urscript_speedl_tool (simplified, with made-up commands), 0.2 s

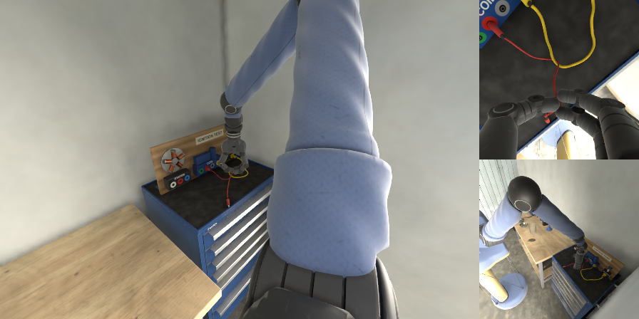R -27 497 830, 0 100 1, 100 0 4, 0, tips 0 -11 158, 15 6 160, -15 5 160. Base. Head -64 27. Camera 604, 0 46 89, 100 0 0

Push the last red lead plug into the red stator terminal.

speedl(in_tool([-0.074, -0.100, -0.101, 0.00, 0.02, 0.80]), a=5)
rq_move(255)
set_thumb([0.000, 0.000, 0.000])
set_index([0.000, 0.000, 0.000])
set_middle([0.000, 0.000, 0.000])
set_base([0.000, 0.000, 0.00])
set_head([0.00, 0.00])
